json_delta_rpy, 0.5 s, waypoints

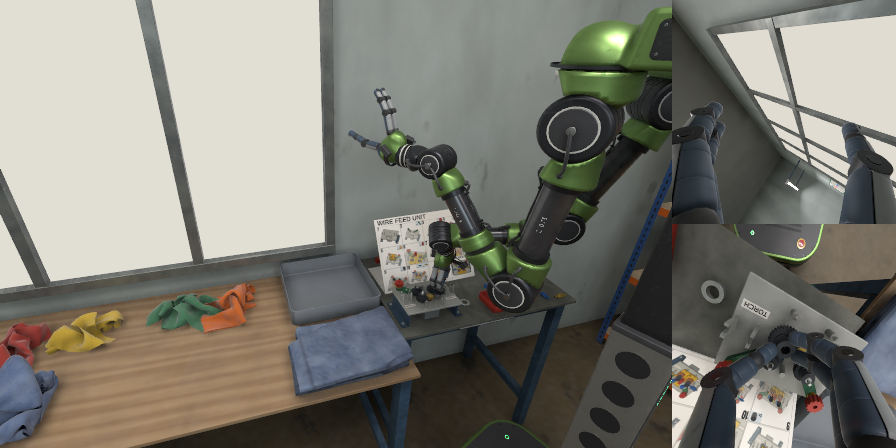R 449 52 132, -1 5 -100, -25 97 5, 13, tips 0 -16 145, 12 14 146, -12 14 146. L 560 326 739, 77 16 62, 60 13 -79, 126, tips 0 75 145, 12 -74 147, -12 -74 147. Base. Camera -204 973 924, 73 -52 -45, -58 -81 -1

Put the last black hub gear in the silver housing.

{"right": {"position": {"x": 0.2, "y": 0.7, "z": -13.6}, "rotation": {"roll": -0.6, "pitch": -0.1, "yaw": 0.1}, "grip": 0.00, "thumb": {"thumb_x": 0.0, "thumb_y": 8.6, "thumb_z": -2.9}, "index": {"index_x": 0.0, "index_y": -7.8, "index_z": -3.2}, "middle": {"middle_x": 0.0, "middle_y": -7.9, "middle_z": -3.1}}, "left": {"position": {"x": 0.3, "y": 0.1, "z": -0.1}, "rotation": {"roll": 0.3, "pitch": 0.0, "yaw": 0.0}, "index": {"index_x": 0.0, "index_y": -0.1, "index_z": 0.0}, "middle": {"middle_x": 0.0, "middle_y": -0.1, "middle_z": 0.0}}, "base": {"forward": 0.0, "left": -0.4, "turn_left": 0.0}}
